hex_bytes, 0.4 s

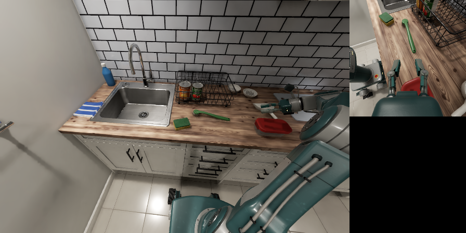R 449 397 437, -75 55 37, 43 -1 90, 32. Base. Camera 574, 0 72 69, 100 0 0

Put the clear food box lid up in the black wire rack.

495A8770C78060893F8BA800800800
